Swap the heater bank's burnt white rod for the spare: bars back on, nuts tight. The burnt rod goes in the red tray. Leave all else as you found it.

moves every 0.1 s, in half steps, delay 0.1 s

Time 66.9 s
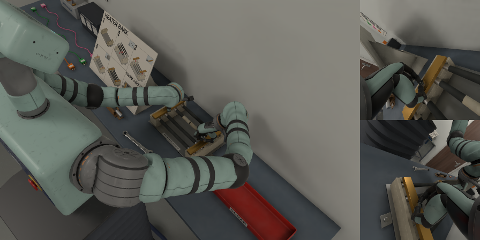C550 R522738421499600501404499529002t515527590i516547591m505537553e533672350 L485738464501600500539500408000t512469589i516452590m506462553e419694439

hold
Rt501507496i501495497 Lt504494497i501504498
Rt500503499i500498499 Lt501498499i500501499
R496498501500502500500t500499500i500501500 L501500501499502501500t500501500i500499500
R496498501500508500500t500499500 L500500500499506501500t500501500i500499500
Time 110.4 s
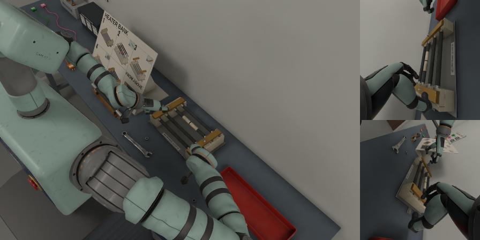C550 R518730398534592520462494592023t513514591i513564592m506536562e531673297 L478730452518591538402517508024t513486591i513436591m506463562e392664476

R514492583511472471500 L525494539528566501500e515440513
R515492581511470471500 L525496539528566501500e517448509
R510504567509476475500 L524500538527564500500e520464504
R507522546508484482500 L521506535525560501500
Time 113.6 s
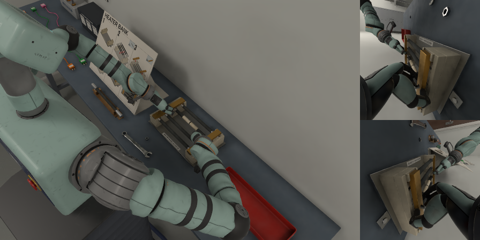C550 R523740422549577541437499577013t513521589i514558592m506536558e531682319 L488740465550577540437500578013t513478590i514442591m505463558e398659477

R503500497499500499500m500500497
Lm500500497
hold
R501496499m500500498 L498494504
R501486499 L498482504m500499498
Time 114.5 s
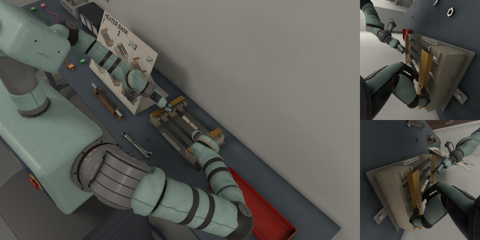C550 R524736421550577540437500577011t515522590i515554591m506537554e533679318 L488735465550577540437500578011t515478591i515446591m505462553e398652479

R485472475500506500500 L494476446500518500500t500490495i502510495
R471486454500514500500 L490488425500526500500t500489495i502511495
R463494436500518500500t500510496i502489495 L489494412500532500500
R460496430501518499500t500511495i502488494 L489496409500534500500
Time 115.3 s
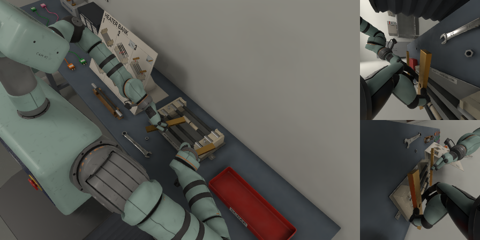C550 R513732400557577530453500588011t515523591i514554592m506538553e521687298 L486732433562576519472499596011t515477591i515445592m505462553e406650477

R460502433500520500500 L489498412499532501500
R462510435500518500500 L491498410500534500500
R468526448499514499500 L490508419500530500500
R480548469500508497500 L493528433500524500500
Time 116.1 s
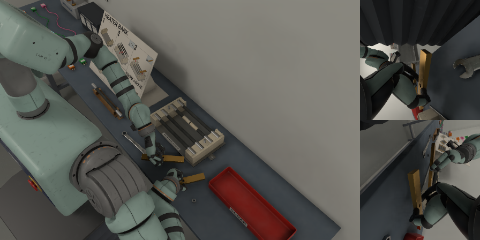C550 R503748381561577519471500596011t515523591i514555592m506538553e499695282 L484746403564577493511500599011t515477591i515445592m505462553e420664466

R494516500 L494526500
R494512497 L496520498500500500500
R497510497 L496512498
hold
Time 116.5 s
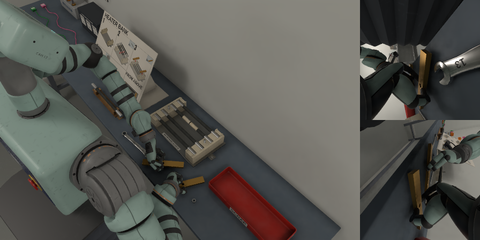C550 R503752381561577519471500596011t515523591i514555592m506538553e497696282 L484752403564577493511500599011t514477590i515445592m505462553e418669464

hold
R497496500 L499496501
hold
hold
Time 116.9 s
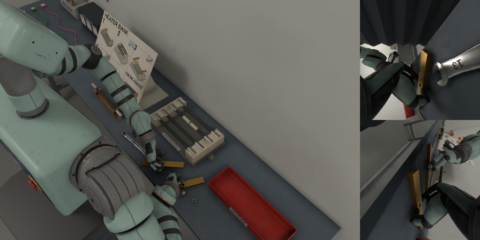C550 R502752381561577519471500596011t514523591i514555592m506538553e497696282 L483752403564577493511500599011t514477591i514445592m505462553e418669464

hold
L497496500
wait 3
Rt499510496 Lt500490496i502511494
R497498500t500505498i501494498 L497498500t500495498i501506497
R499500499t500499500i500500501 L499500499t500501500i500500501
Ri500501500 L499502499i500499500
R500500500t500498500i500502500 Lt500502500i500498500
Rt500497500i500502499 Lt500503500i500497500
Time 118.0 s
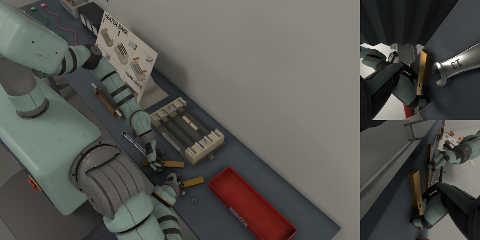C550 R502752381561577519470500596012t514522591i514556592m506538553e497696282 L484753403564577493510500599012t514478591i514444592m505462553e418669464

Rt500496500i500504500 Lt500504500i500496500
Rt499490500i499511499m500499504 Lt499510500i499489500m500501504
Rt497488500i498514499m500500505 Lt497512500i498485499m500500505
Rt497488500i498514499m500500506 Lt497512500i498486499m500500505
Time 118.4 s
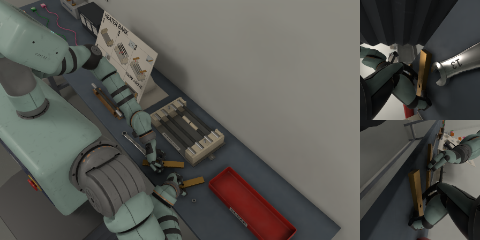C550 R503753381561577519470500596025t513513591i513565591m506537556e498696282 L484753403564577493510500599025t513487591i513435591m505463556e418669464

Rt499491499i499505500m499500505 Lt499509499i499490499m500500505
Rt501499499i500499500m499499504 Lt501503499i500499500m500501504
Rt502503499m500499503 L497496500i501504501m500501504
R497484500t502504499i500497500m500500502 L497484500t502499499
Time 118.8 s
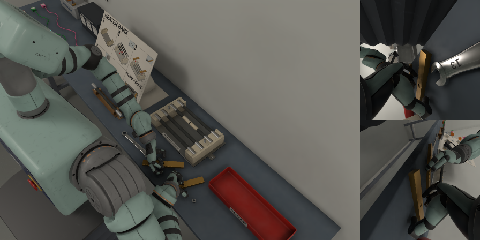C550 R503753381561577519470500596032t512508591i513569591m505536561e498696282 L484753403564577493510500599034t512493591i513428591m505464561e418669464

R497464500t501503499 L497464500t502499499
R499446499 L499446501t501497499i500502500
R499434499 L499434499
R497438500 L499438499
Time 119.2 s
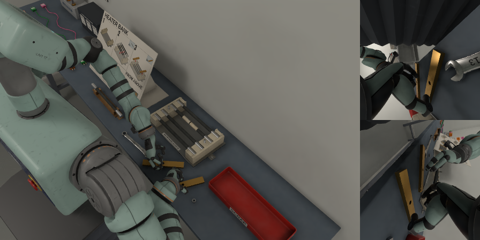C550 R503744381561577519470500596028t513511590i513568591m505537562e499694281 L484744403564577494510500599030t513490591i513432592m505464562e420663466

R497450500 L499450499t500499500
R497468500t500499500 L499468499
R497486500 L499486501
hold
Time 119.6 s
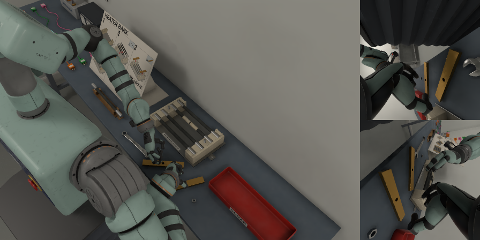C550 R503735381561577519470500596028t513511590i513568591m505537562e502692281 L484735403564577494510500599028t513489591i513432591m505464562e422653469

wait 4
R497496500
hold
hold
hold
Lt500500501i500499502m500500501
Lt501504507i500494508m499499511
Lt503511512i502486513m498488529
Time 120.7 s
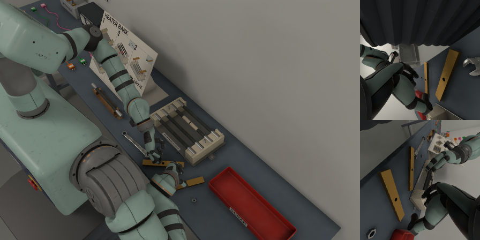C550 R502735381561577519470500596029t513511590i513568591m505537562e502692281 L484735403564577493510500599029t513489591i513432593m505464563e422653469

Lt500518512i503482511m498463540
Lt499517506i505486504m499454531
Lm500458515
Lt499505499m500476502
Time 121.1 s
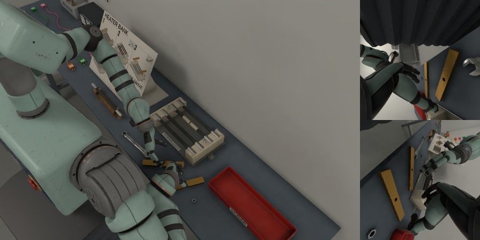C550 R502735381561577519470500596029t513511590i513568591m505537562e502692281 L484735403564577493510500599079t513508604i517412604m503422605e422653469

Lm500488499
Lm500495500
Lm500498500
hold
Rt500500501i500501502m500500501
Rt501496507i500506509m500501512
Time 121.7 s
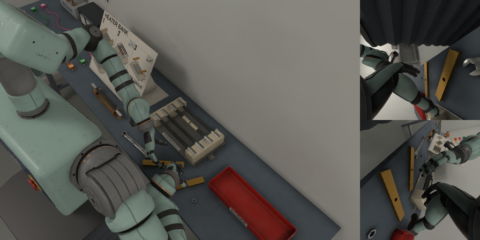C550 R502735381561577519470500596029t513511591i513568592m505537562e502692281 L484735403564577493510500599081t513511603i518411604m503410605e422653469

Rt502489512i502514513m499514531
Rt500483512i503518510m498534540
Rt499483506i505514504m499546530
Rt500488502m500541514
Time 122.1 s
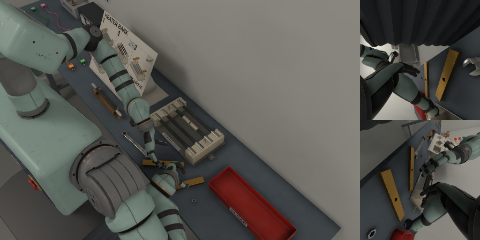C550 R502735381561577519470500596068t514495604i515587604m503564603e502692281 L484735403564577493510500599081t513511603i518411604m503410605e422653469

Rt499495500m500523502
Rt499498500m500512500
hold
Ri500499501m500499500 Li500501501m500501500
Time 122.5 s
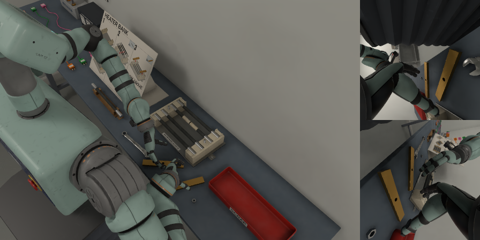C550 R502735381561577519470500596080t513490603i518589604m504589605e502692281 L484735403564577493510500599081t513511603i518411604m503410605e422653469

R498494513503506503500t500505501i500489501m500492500 L484496512494490497500t500494501i500511501m500506500
R502492531505516509500t500511501i500484501m500489500 L465494533486476497500t500489501i500517501m500512500
R502488550507522513500t500514501m500488500 L448494550480464496500t500488501i500514501m500512500
R500484562509528516500t500513500i500489500m500488500e473550563 L438494560476456495500t500487500i500511500m500512500
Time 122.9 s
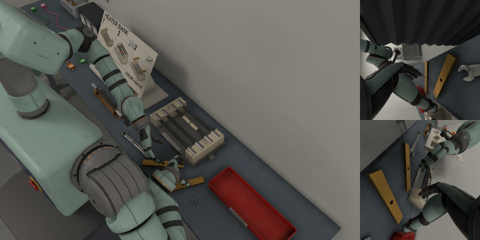C550 R503734387558580515481495598065t513499605i518575605m504579605e498698287 L478735409566575497494509599065t513501605i518426605m503421605e406659474

R502484567509532519500t500511500i500488500m500488500e466552572 L434494564475452493500t500488500i500512500m500512500
R504484567509532519500t500512500i500487500m500488500 L435494565475452493500t500488500i500511500m500512500
R506484565512530519500t500512500i500490500m500488500 L437494564475452493500t500488500m500512500
R507484564512532519500t500511500i500495500m500495500 L437494564476452492500t500489500i500505500m500510500
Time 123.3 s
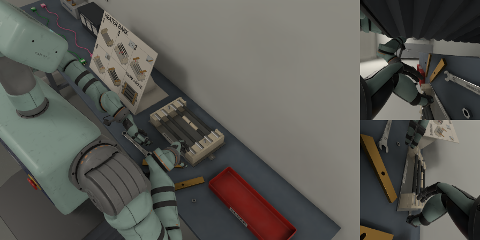C550 R504732402548587509506487599037t513513605i518561605m504564606e490709304 L464733424568573507460528587039t513488605i518438605m503434605e370672473

R509486563512532519500t500503500i500497500m500495500 L438494563476452492500t500497500i500504500m500505500
R506486563511532517500t500503500i500499500m500497500 L438494563476452492500t500497500m500503500
R507484564511532517500i500498500e477512584 L437496564475452493500i500502500
R507484564511530517500t501509498i500494499m500496499e503500579 L437494564475452493500t500491498i500506498m500503499
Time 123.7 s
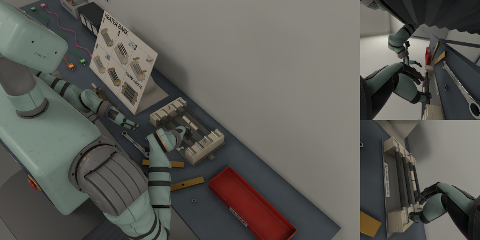C550 R505730415538592505530483594029t513518605i518559605m504560606e482713318 L451733437567573516437543565029t513483605i518441605m503440605e347678460

R509486563511530517500t500503500i500498500m500499500e511494577 L441494563476450492500t500498500i500501500m500501500
R512486563512532519500t499500500i500502500e515488576 L441494563478450493500i500499500
R512486563512532519500t499497500m500501500e517484574 L439494564476450495500
R509484563512530519500t500498500e518480573 L441492563475450493500
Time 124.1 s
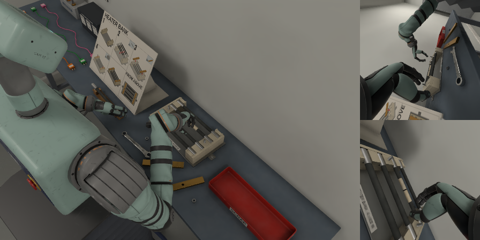C550 R507727432524597505557482580025t512521604i518558605m504558605e484711340 L436732454561575526421556524025t513480604i518442605m503441605e325682436

R509488560511530517500e517478569 L441492563476450492500i500499500
R508494556509528516500e512476560 L439492564478450493500
R505500541508522514500e510480543 L439492564476450495500
R505510523505512509500e510488523 L442492564476450495500
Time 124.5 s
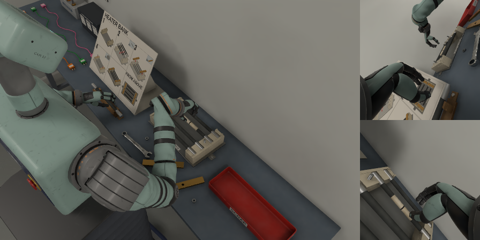C550 R508726444512599507574486565026t513520604i518559605m504559605e487706353 L422730468554578533422561483026t513480605i518441605m503441605e319683421

R502518511504506504500e512494508 L445496562476452495500
R503522503e516496499 L451502556479456495500
R503524500e517496495 L470514544486468497500
R501524499e516496496 L493528528493482498500
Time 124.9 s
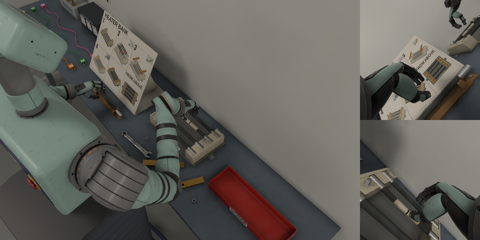C550 R508732446511599509577486563026t513520604i518559605m504559605e490705354 L411732481546582535434558452026t513480605i518441605m503441605e320686415

R501524499500500500500e513498496 L506534519
R501524499e507500496 L511534512
R500516497e503500497 L508524506500498500500
hold
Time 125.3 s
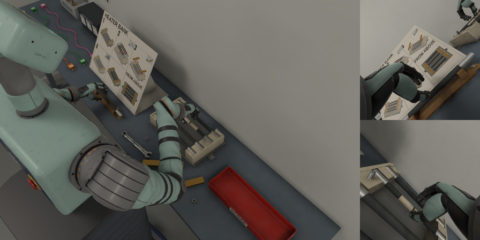C550 R508737446511599508577486563026t513520604i518559605m504559605e492705353 L413739484545582536436558449026t513480605i518441605m503441605e324691415

hold
hold
hold
L501498499
R501498499 L503498497
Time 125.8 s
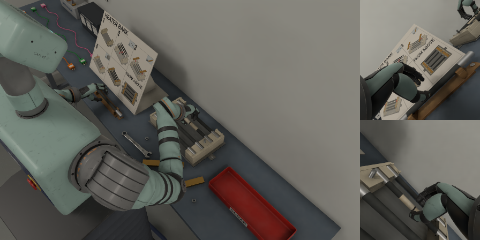C550 R508737446511599509577486563026t513520604i518559605m504559605e492705353 L413739484545582536436558449026t513480605i518441605m503441605e325692415

R503498497
hold
hold
L501498499
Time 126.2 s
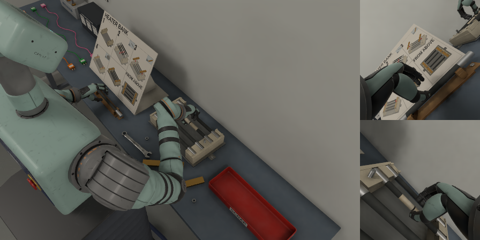C550 R508737446511599509577486563026t513520604i518559605m504559605e492705353 L413740484545582536436557449026t513480605i518441605m503441605e325692415

R501504499 L503510500
R501514499 L504522502
R503516497500502500500 L507526502
R503514497 L507524502
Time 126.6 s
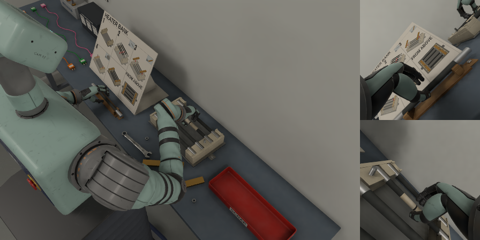C550 R509739446511599508577486563026t513520604i518559605m504559605e492705353 L414743485545582536436558449026t513480605i518441605m503441605e326693415

R501508499 L503512500
L501502499
hold
hold
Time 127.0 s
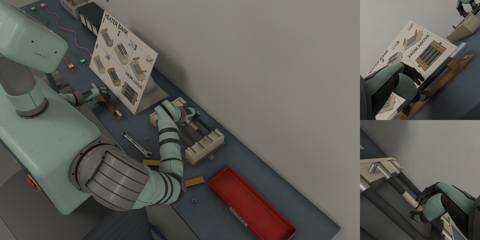C550 R509741446511599508577486562026t513520604i518559605m504559605e492705353 L415746485545582536436558449025t513479604i518441605m503441605e329695415

Rt500502500i500498500m500498500 Lt500498500i500502500m500503500
Rt500504500i500495500m500495500 Lt500495500i500504500m500505500
Rt500504500 Li500504500m500505500
Rt500504500i500495500m500495500 Lt500496500i500505500m500505500
Rt500503500i500495500m500495500 Lt500496500i500505500m500505500
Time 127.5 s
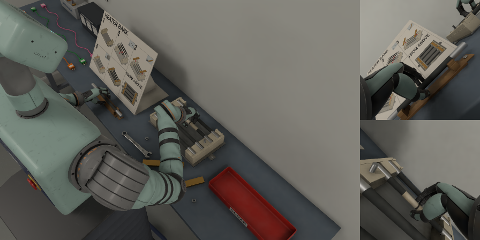C550 R509741446511599508577486562019t513523604i518555605m504554605e492705353 L415746485545582536436557449017t513475604i518445605m503446605e329695415

Rt500503500i500495500m500495500 Lt500496500i500505500m500505500
Rt500503500i500495500m499500500 Lt500496500i500505500m500505500
Rt500504500i500500499m500501500 Lt499500500m500500499
Rt500504500i500501499 Lt500493498i499504499m500503499
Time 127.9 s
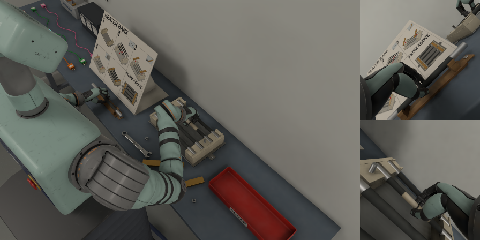C550 R509741446511599508577486562012t513526604i518551606m503551606e492705353 L415746485545582536436557449011t513473605i518449606m503449606e329695415

Rt500502499i500496499m500498499 Lt501486495i499508497m500505498
Rt500508497i500491498m500495498 Lt502481492i499511495m500507497
Rt501514495i499486496m500493497 L500496497t502482493
Rt502516494i499485495m500493497 Lt502482493i500512495m501508497
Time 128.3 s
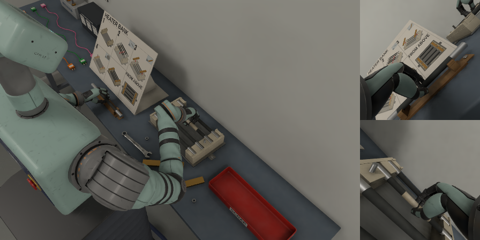C550 R509741446511599508577486562010t513529604i518551605m503551605e492705353 L415746485545582536436557449008t513471604i517450605m503450605e329695415

Rt502516494
R499496496
Ri499487495
Rm501494498
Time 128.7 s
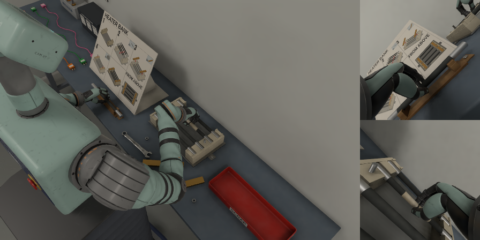C550 R509741446511599508577486562009t513529604i517550606m503551605e492705353 L415746485545582536436557449008t513471604i519451605m504451606e329695415

R499494496 L500494497
R499484496 L500484497
R499470496 L499474496
R499456496 L500468494499500501500
R502446493e517492503 L503466492498500504500
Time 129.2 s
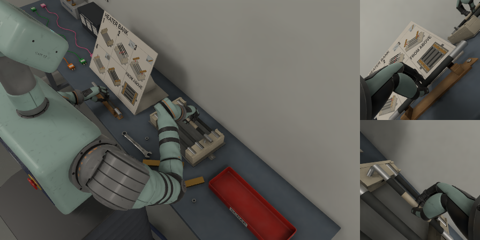C550 R509736446511599508577486562008t513529604i517550606m504550605e492705353 L415742485544582535436557448008t513471604i519451605m504451606e327693416

R514440476501500499500e540490487 L512462486495500507500
R529444454e538498468 L521456478493500510500
R541464432501500499500e529508443 L527452473491500511500
R549488414501500499500e527510420 L528450469490500512500
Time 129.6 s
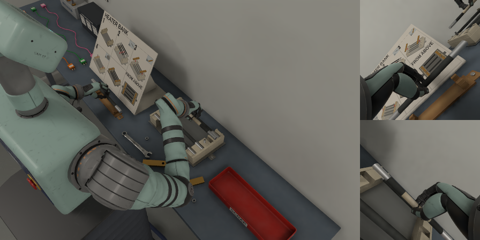C550 R514725437512599510577485562008t513529604i517550605m504550605e499705346 L418734481539587531433549445008t513471604i519451605m504451606e323689421

R552498409503500497500e529506411 L530452462490500512500e497478541
R552498409e529500408 L530458459491500511500e504490534
R549498409500500497500e526494408 L536466453493500510500
R550498410502500496500e525486406 L542474448495500507500
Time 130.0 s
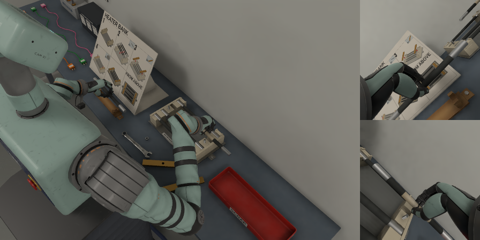C550 R526725417514598512576482562008t513529604i517550605m504550605e506705325 L425725472531592525429539442008t513471604i519451605m504451606e325687427

R552498411e525478403 L545484445
R552500409500500497500e522470403 L546492441
R552498409502502496500e518464404 L548496440
R550498410e516456406 L548496440
